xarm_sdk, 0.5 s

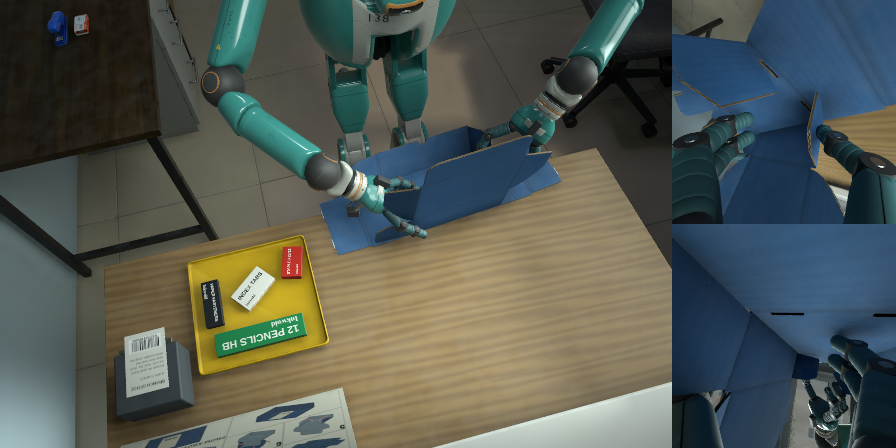R 531 -62 818, 26 78 -57, -96 17 -21, 100, tips 0 -59 146, 12 58 147, -12 58 147. L 478 133 845, 22 -62 -76, 68 65 -33, 68, tips 0 44 145, 12 -41 146, -12 -41 146. Base. Camera 1038 -294 1774, -48 5 -88, 22 97 -6
right.set_servo_cartesian([530.7, -61.6, 818.0, -159.4, 52.6, -83.4])
right.set_gripper_position(674)
right.move_thumb(0.0, -59.0, 145.9)
right.move_index(11.5, 58.5, 146.7)
right.move_middle(-11.5, 57.6, 146.9)
left.set_servo_cartesian([477.8, 132.8, 845.5, -156.2, 34.2, 147.8])
left.set_gripper_position(456)
left.move_thumb(0.0, 43.9, 145.2)
left.move_index(11.5, -40.8, 146.4)
left.move_middle(-11.5, -40.7, 146.4)
base.move(0.0, 0.0, 0.0)

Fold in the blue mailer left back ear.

right.set_servo_cartesian([528.5, -61.2, 805.8, -158.0, 52.0, -82.8])
right.set_gripper_position(680)
right.move_thumb(0.0, -58.5, 146.3)
right.move_index(11.5, 60.4, 146.5)
right.move_middle(-11.5, 58.5, 146.8)
left.set_servo_cartesian([477.4, 83.2, 845.6, -156.0, 34.1, 147.4])
left.set_gripper_position(433)
left.move_thumb(0.0, 39.8, 145.2)
left.move_index(11.5, -41.0, 145.7)
left.move_middle(-11.5, -40.6, 146.4)
